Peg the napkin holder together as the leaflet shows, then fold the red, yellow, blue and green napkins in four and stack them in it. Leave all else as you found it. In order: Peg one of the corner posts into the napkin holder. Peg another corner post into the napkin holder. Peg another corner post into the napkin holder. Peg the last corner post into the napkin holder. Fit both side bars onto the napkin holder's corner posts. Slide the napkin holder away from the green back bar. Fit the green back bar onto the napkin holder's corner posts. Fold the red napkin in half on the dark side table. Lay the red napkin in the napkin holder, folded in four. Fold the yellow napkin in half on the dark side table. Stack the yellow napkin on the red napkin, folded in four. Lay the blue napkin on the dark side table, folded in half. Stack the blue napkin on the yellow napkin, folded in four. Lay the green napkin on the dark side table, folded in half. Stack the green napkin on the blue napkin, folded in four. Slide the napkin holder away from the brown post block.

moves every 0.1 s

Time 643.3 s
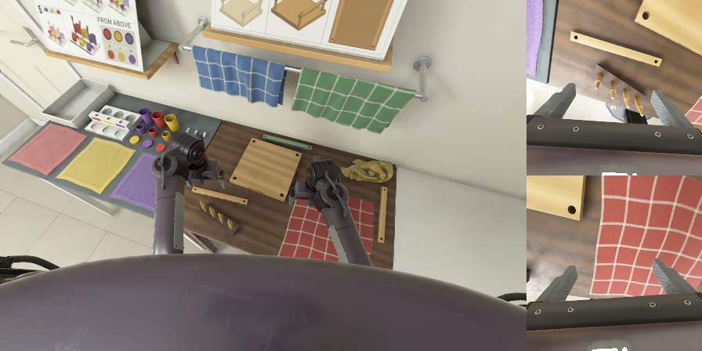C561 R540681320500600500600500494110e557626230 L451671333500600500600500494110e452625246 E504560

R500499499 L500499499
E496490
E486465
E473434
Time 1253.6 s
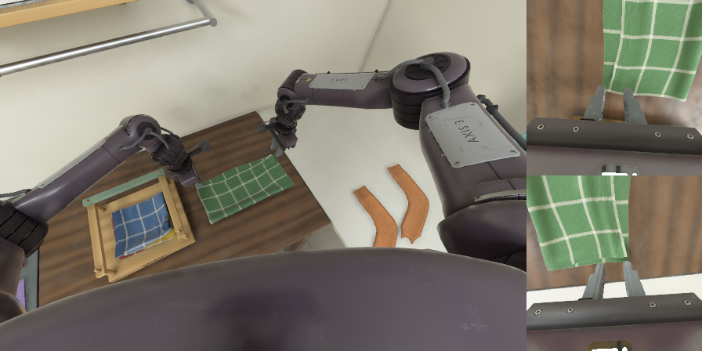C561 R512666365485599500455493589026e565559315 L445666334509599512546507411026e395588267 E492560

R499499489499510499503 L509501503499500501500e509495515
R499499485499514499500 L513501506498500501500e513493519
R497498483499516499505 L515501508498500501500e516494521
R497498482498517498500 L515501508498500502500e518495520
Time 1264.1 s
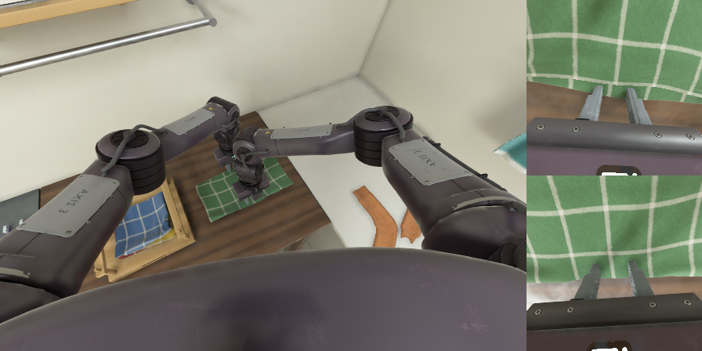C561 R491681324500600500587500549040e555579311 L473681356500600500413500450034e446578296 E492560

R500502499 L500501497
L500502497
R500502499500500500496 L500502497500500500497
L500501497
R500503499500500500496
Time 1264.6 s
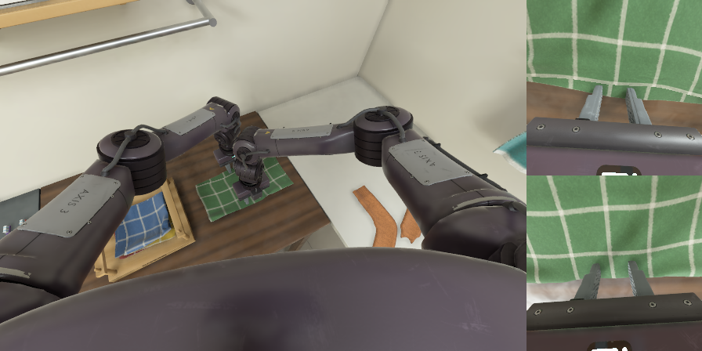C561 R491681325500600500587500549040e555579311 L472681357500600500413500450034e446578296 E492560

R500502499
R501502499 L500502497
hold
R501502499500500500495 L499501497500500500496
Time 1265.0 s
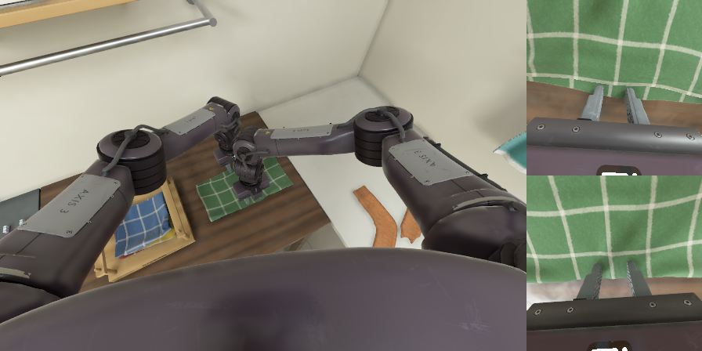C561 R491681325500600500587500549036e555579311 L473681357500600500413500450031e446578296 E492560

hold
hold
hold
hold
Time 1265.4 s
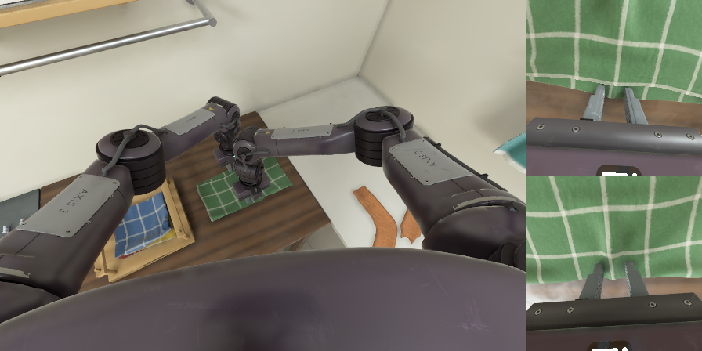C561 R491681325500600500587500549031e556579311 L472681356500600500413500451027e446578296 E492560

hold
R501502499500500499496 L500502497500500500497
hold
hold
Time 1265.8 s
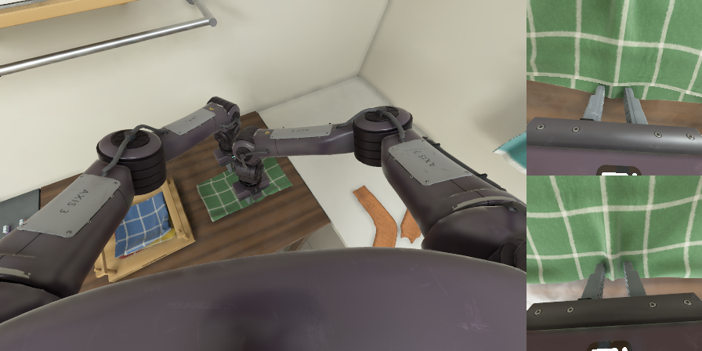C561 R491681325500600500587500549027e555579311 L473681357500600500413500451027e446578296 E492560

L499501497
R501503499
hold
R501502499500500500496 L499502497500500500497
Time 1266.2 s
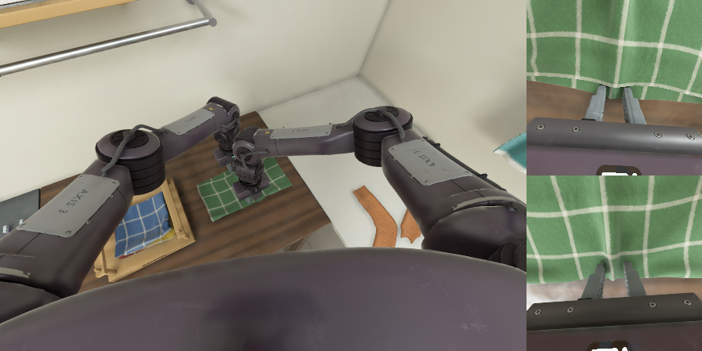C561 R491681325500600500587500549027e555579311 L472681356500600500413500451024e446578296 E492560

hold
hold
R501503499 L500501497
hold
R501502499
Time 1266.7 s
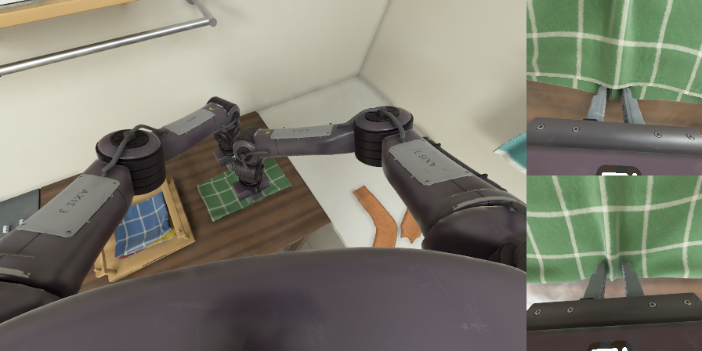C561 R491681325500600500587500549023e555579311 L473681356500600501413500451021e446578296 E492560

R501502499500500500496 L499502497500500500496
hold
hold
L499501497
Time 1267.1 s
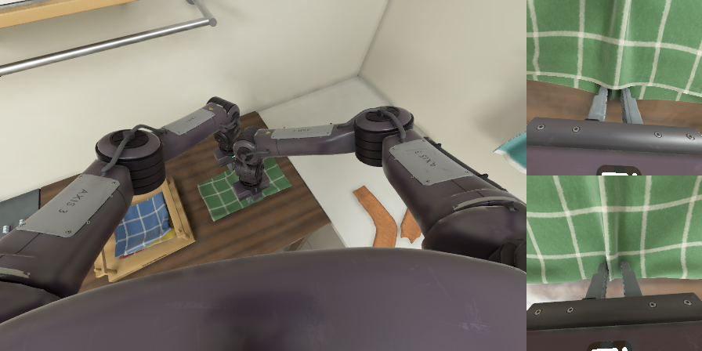C561 R491681325500600500587500549019e556579311 L472681357500600501413500451019e446578296 E492560

hold
R501503499 L500502497
R501503499500500499496 L500502497500500500497
R501502499
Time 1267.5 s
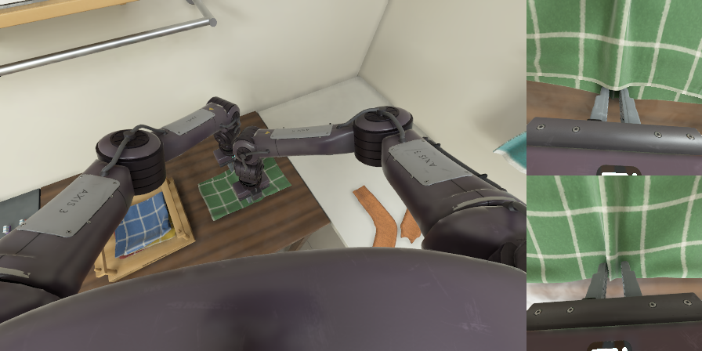C561 R491681325500600500587500549019e555579311 L472681357500600501413500451015e446578296 E492560

R501502499500500500496
hold
R501503499500500500495 L499501497500500500497
hold
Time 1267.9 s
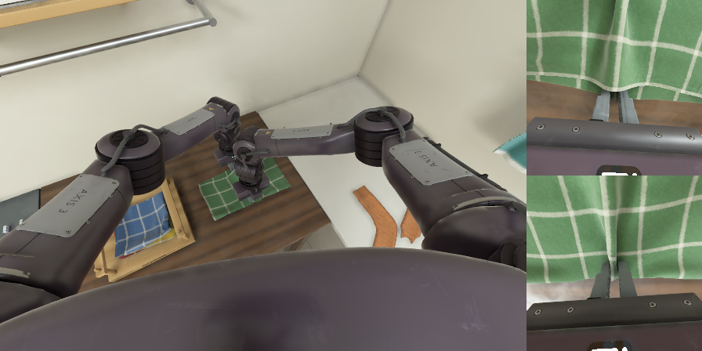C561 R491681325500600500587500549011e555579311 L472681356500600501413500451012e445578296 E492560

R501502499500500499496 L499502497500500500496
hold
R501503499500500500497 L499502497499500500497
hold
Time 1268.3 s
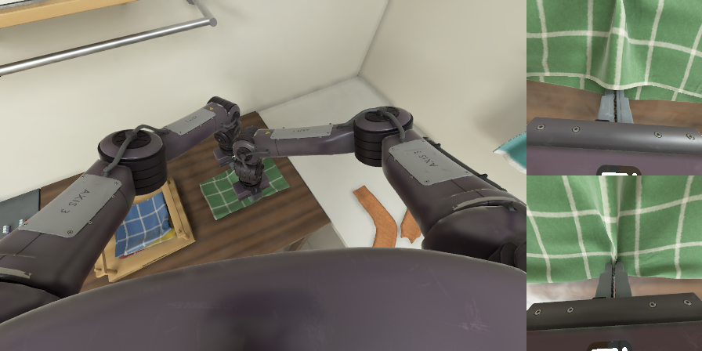C561 R491681325500600500587500549002e555579311 L473681357500600500413500451002e447578296 E492560

L499502497500500500500
hold
L499502497500500500497
R501503499500500499504
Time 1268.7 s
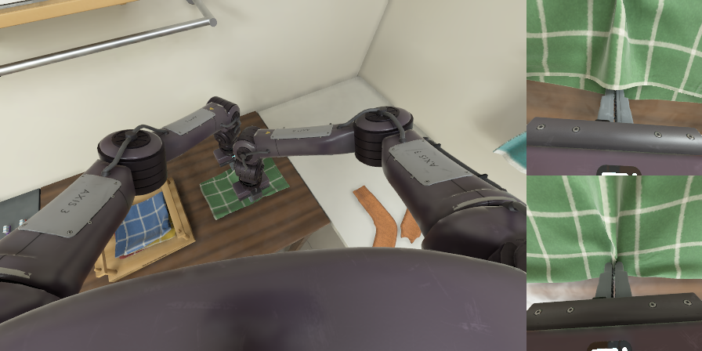C561 R491681325500600500587500549002e556579311 L473681357500600500413500451002e446578296 E492560

hold
R501502499500500500500 L499502497500500500504
hold
hold
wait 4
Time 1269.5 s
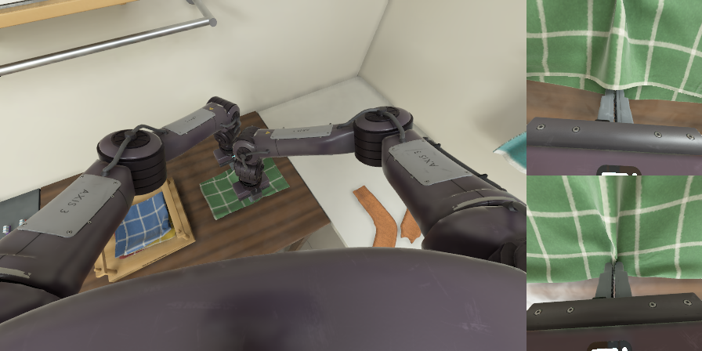C561 R491681325500600500587500549002e555579311 L473681357500600500413500451002e446578296 E492560

R501500499 L499499497
R501496499 L499496497
R500491500 L499491497
R500487499 L499486497
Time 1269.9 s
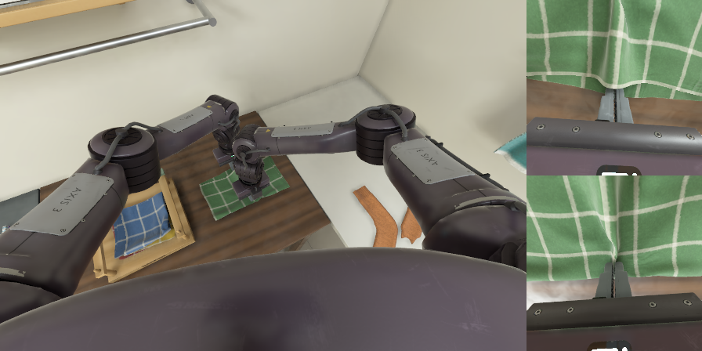C561 R491680324500600500587500549002e556578310 L472680356500600500413500451002e443577295 E492560

R500486498 L500484497
R500487499 L500486497
R500490500 L500489498
R500494500 L499493498
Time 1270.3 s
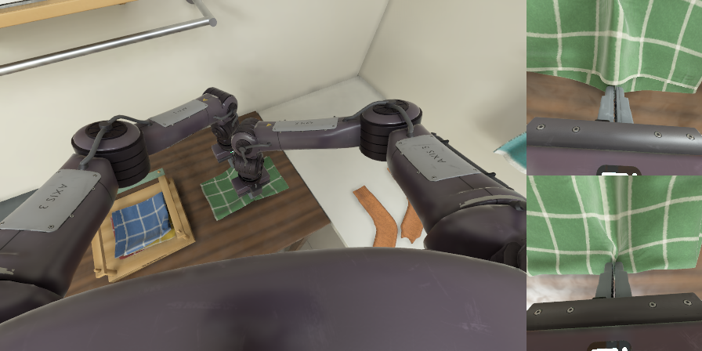C561 R491674324500600500587500549002e557576311 L473674356500600500413500451002e439574297 E492560

R500497499
hold
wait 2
R500497499 L500496498
R500490499e498490500 L500489498e507491500
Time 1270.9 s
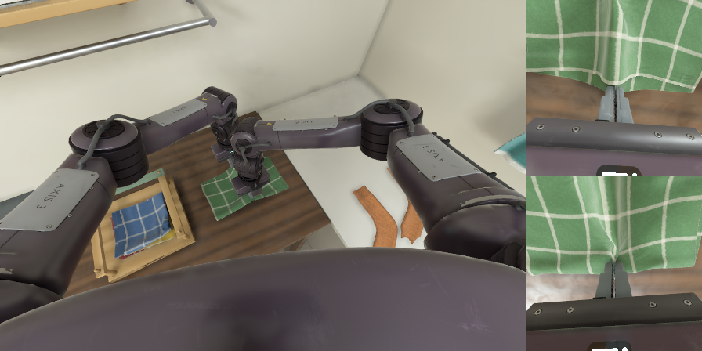C561 R491673324500600500587500549002e557576312 L473673356500600500413500451002e439573297 E492560

R500481499e497480500 L500481498e508482500
R500475499e498476500 L500475498e506477500
R500473498e499476501 L500472497e503477501
R500474499e499477501 L499473498e503478501
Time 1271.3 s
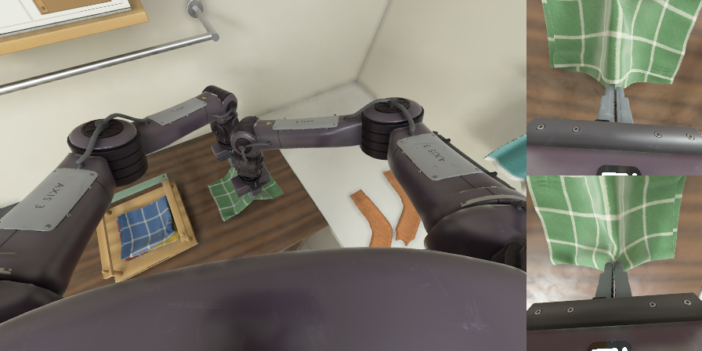C561 R491673324500600500587500549002e558575312 L473672356500600500413500451002e438573297 E492560

R500477499e499479500 L499477498e505480500
R500479499e498480500 L499479498e506480500
R501483499e497481499 L500482498e509481500
R501489499e497486499 L500488498e510487500
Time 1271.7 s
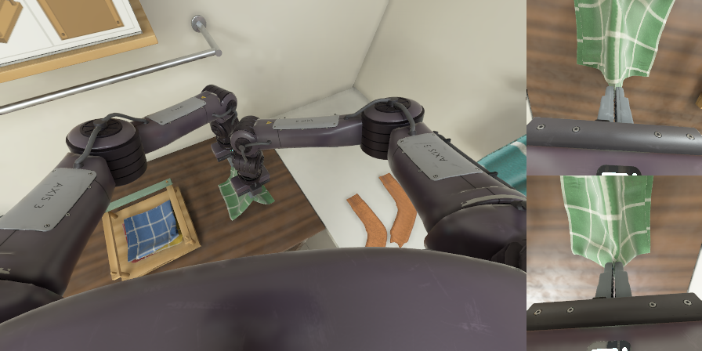C561 R491673324500600500587500549002e558576312 L473673356500600500413500451002e439573297 E492560

R500496499 Le507497500
hold
hold
hold
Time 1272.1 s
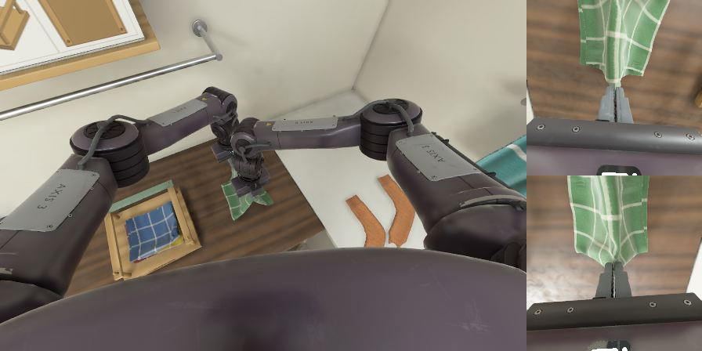C561 R491674324500600500587500549002e557576311 L473674356500600500413500451002e439574296 E492560

hold
R501494498 L500494497500499500500
R501488498 L500488497500499499500
R501482499501499499500 L500481497501499498500
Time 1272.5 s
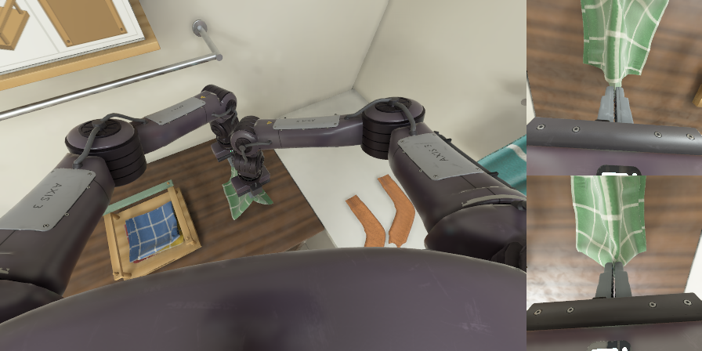C561 R491671324500600500587500549002e558575312 L473671355501600500413500450002e437573297 E492560

R501477498501498498500e495482506 L499477497501499498500
R501475498501498498500e495476507 L498476496501499498500
R501476499501499498500e496476506 L499476495501498498500
R503477499501498498500e495476505 L499477495501497498500
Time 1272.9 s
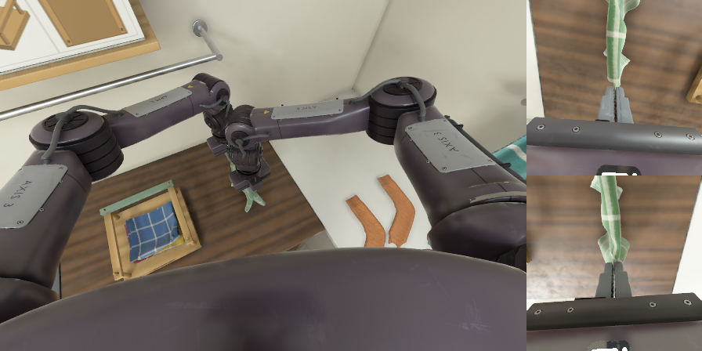C561 R492662324503600502586497551002e558566314 L472661355504600502415504448002e428569296 E492560

R504478500502496498500e493472505 L499479494502496498500
R504481501503492497500e492473504 L498481494503493498500
R503485502504489497500e494481502 L497484493503489497500e482497495
R504486503504488497500e494480501 L497486492504488497500
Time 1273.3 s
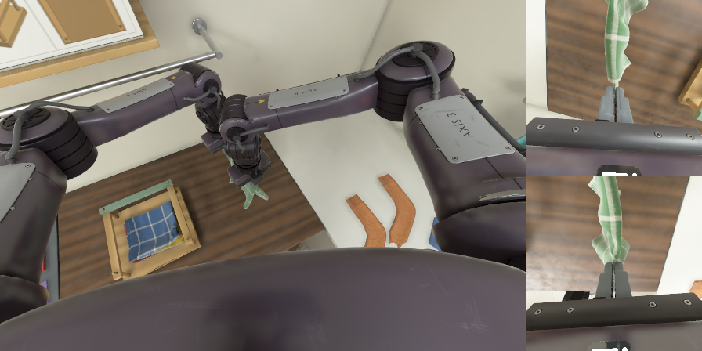C561 R493653325506600506581492559002e556554316 L472653353506600506419508441002e419566294 E492560

R505486503504488497500 L497486492504488497500
R505487503504488497500e496482500 L497487491504488497500e491502497
R505486504504489497500 L497486492504488497500e484500492
R505486504505488497500 L496487491504488497500e482499491
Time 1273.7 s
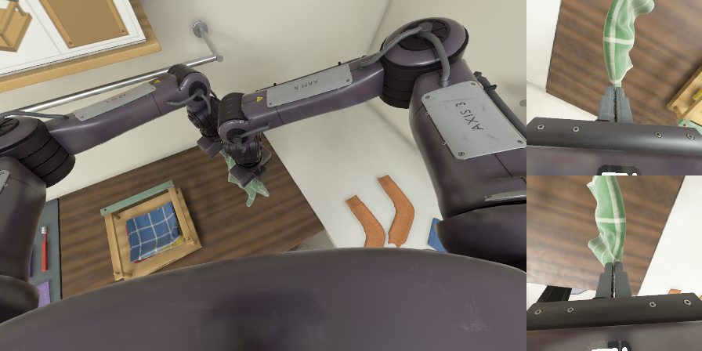C561 R495649327508599513568485571002e555547316 L470649350509599513432515428002e411567291 E492560

R506486503505488497500 L496486491504488497500
R505485504504488497500 L496485492505488497500
R505487503504488497500e498482498 L497487491504488497500
R505487504504488497500e494475496 L497487491504488497500e487494493
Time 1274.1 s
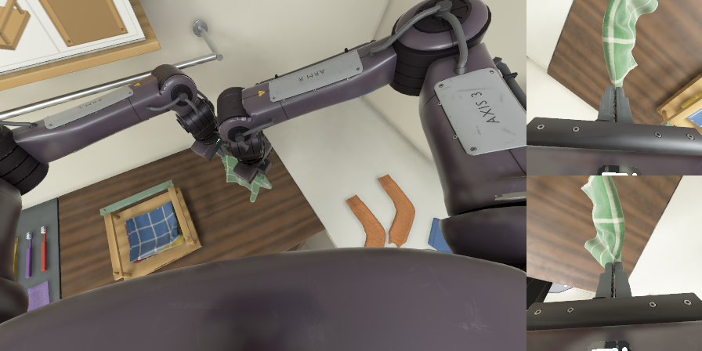C561 R497642329510597522551476582002e555540315 L468642346510597523450525417002e403566286 E492560

R505486504504488497500e496479496 L496486491504489497500e488489494
R505486503504488497500 L496486492504489497500e489490494
R506486503505488497500 L496486492504488497500e490496493
R505487504505489497500 L497486491504488497500
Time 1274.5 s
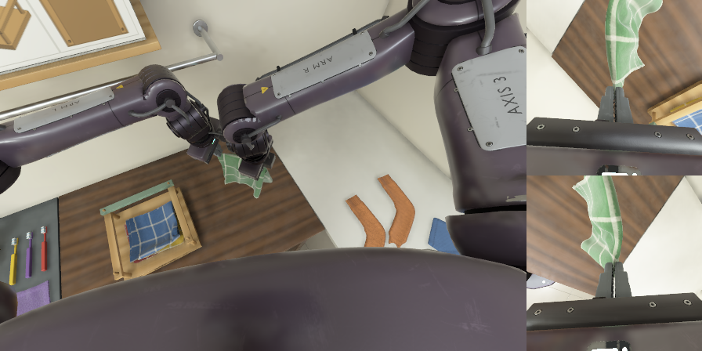C561 R499637331509595529536469588002e555532314 L466637343510595530464531412002e397562283 E492560

R504487504504489497500 L497487491504489497500
R504490502503491498500 L497490494503491498500
R503493501502494499500 L498493496502494499500e497493499
R502496500 L500496498
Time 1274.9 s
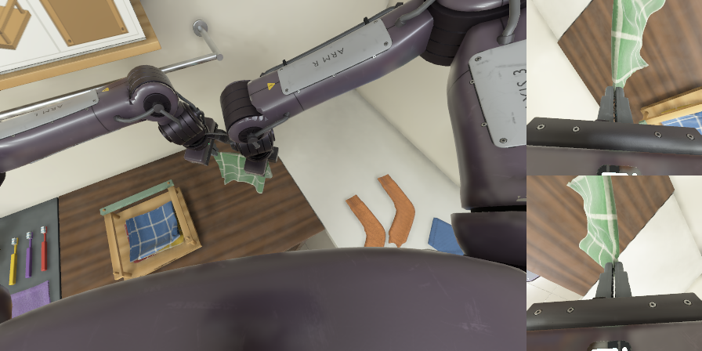C561 R500632333508593536521463591002e557529313 L464632341508593536480537409002e394561281 E492560

hold
hold
hold
hold
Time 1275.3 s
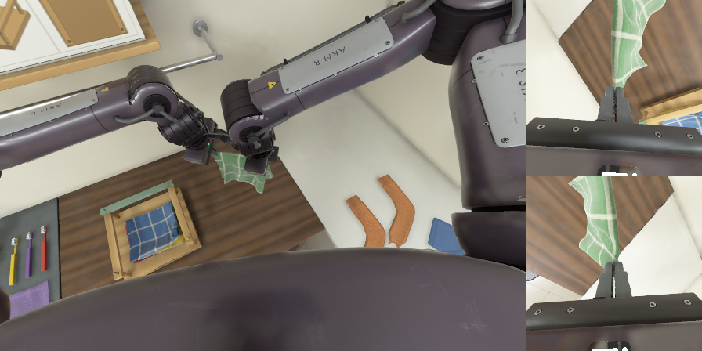C561 R500632333508593536521463591002e557529313 L465632340508593536480537409002e394560281 E492560

hold
hold
L502499499
hold
hold
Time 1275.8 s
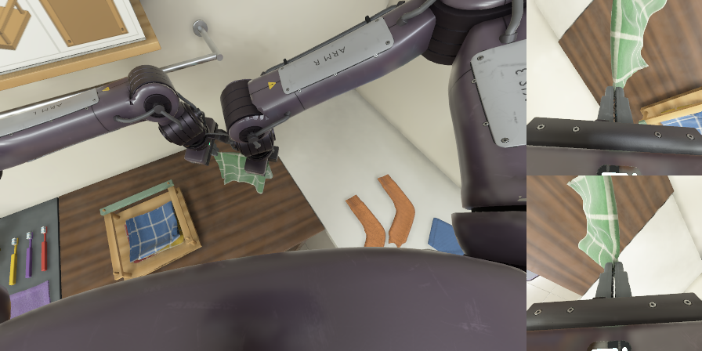C561 R500632333508593536521463591002e557529313 L465632340508593536480537409002e395560281 E492560

hold
B500500503
B500500511
B501501523
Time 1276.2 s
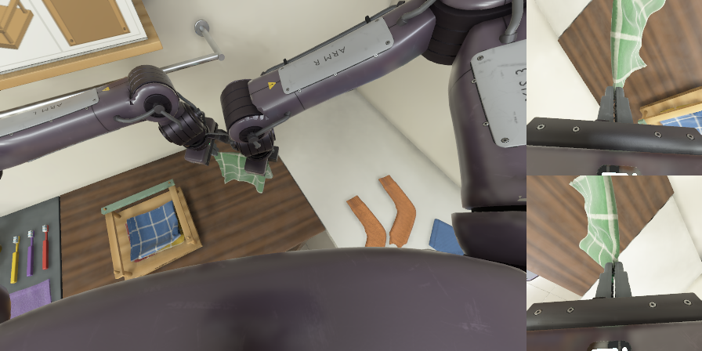C561 R500632333508593536521463591002e557529313 L465632340508593536480537409002e394560281 E492560

B501501536
B502501547
B502501556
B502502563
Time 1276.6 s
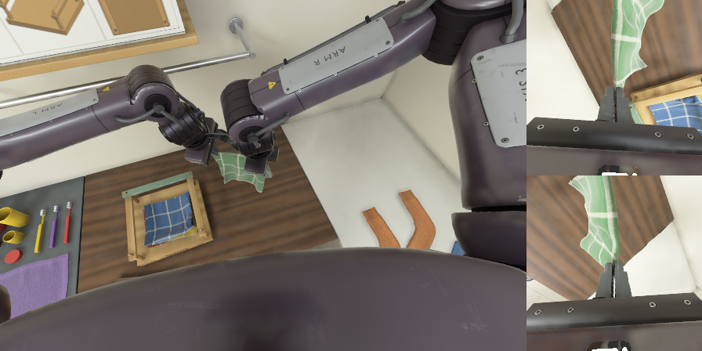C561 R500632333508593536521463591002e554529314 L465632341508593536480537409002e393560278 E492560

B502502569
B502502573
B502502575
L501499499 B503502575
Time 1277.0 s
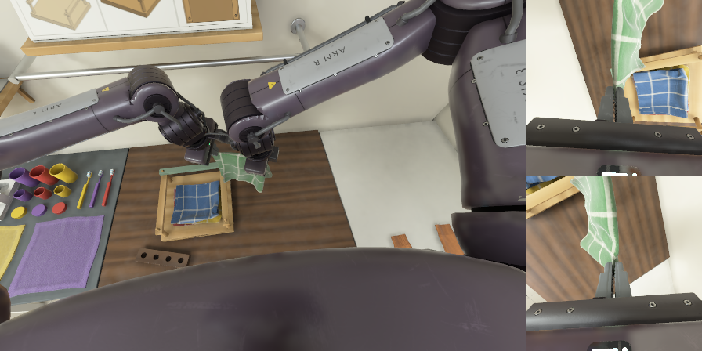C561 R500632332508593536521463591002e557528313 L465632340508593536480537409002e394560281 E492560

B503502573
B502502568
L501499499500499500500 B502502562
L501499498 B502502554
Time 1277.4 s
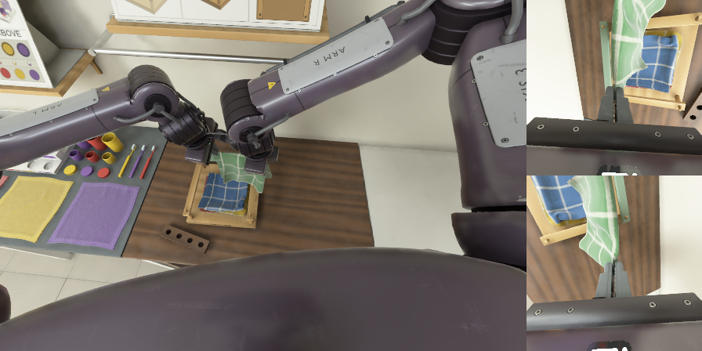C561 R500632333508593536521463591002e557528313 L465632341508593536480537409002e395560281 E492560

B501501544
B501501533
B501500521
B500500509
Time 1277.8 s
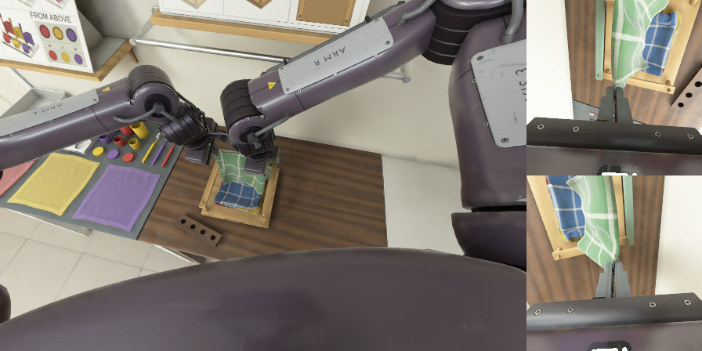C561 R500632333508593536520463591002e557529313 L465632341508593537481537409002e395560281 E492560

hold
hold
hold
hold
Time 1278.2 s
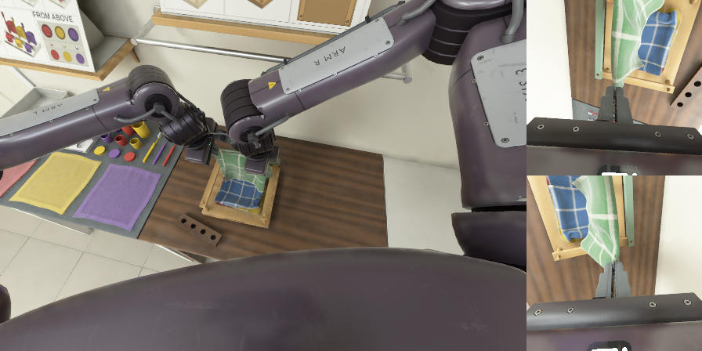C561 R500632333508593536521463591002e557529313 L465632341508593536481537409002e394560281 E492560

hold
hold
hold
hold
